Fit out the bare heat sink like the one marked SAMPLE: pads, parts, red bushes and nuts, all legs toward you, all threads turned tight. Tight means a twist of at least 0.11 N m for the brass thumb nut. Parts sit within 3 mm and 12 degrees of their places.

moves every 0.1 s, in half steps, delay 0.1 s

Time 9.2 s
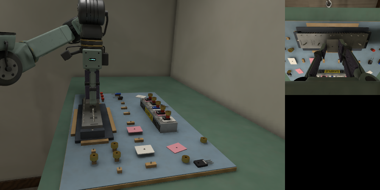C517 R463549396500600500474500597034e428500479

hold
R500502500
R499506498500502500500
R499510498
R499510498
R500510500
R500510500
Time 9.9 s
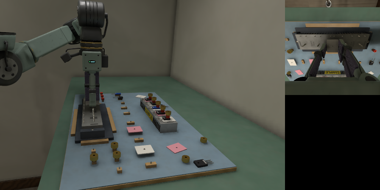C517 R463551396500600500475500597034e428501479

R500510500
R500510500
R500510500
R500510500
R500508500
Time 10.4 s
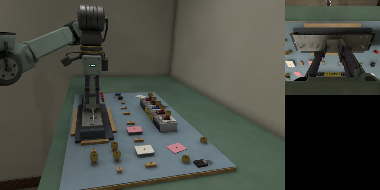C517 R463554396500600500475500597034e428502479

hold
R500502500
hold
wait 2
R500500500500500500510
R500500500500500500505
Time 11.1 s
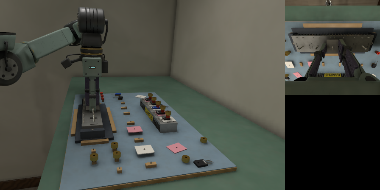C517 R463555396500600500475500597034e428502479

hold
hold
R500492500
R500478500
R506464498e497476493
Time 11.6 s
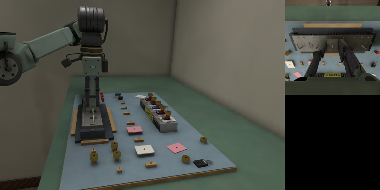C517 R463554396500600500475500597039e428502479

R515456493e504472486
R536464484500500500503
R561486471
R582510462
R593528456
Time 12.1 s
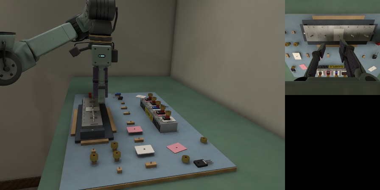C517 R473546391499600500475500597042e433497474

R596542456
R594556457
R575554465
R552540476
R530522486
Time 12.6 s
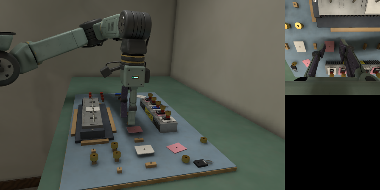C517 R495558381499600500475499597042e451502460

R512510496
R503504500
hold
hold
hold
R500508500500498500500
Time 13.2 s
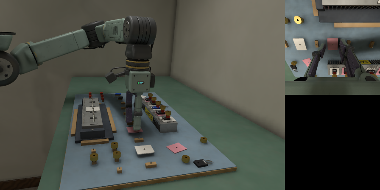C517 R498560379500600500475500597042e453503458

R500516500
R499520498500498500500
R499514498
R500508500
R501504502
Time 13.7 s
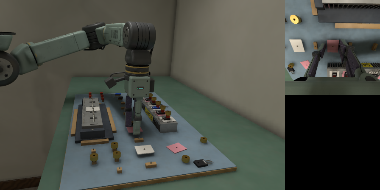C517 R497564379500600500474500596042e453505458

hold
hold
R500500500500500500487
hold
hold
hold
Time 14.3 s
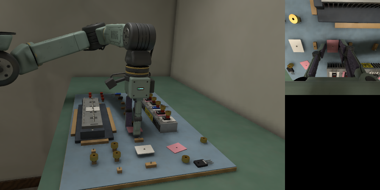C517 R498564379500600500474500596039e453505458

hold
hold
R500494500
R500484500
R493470501
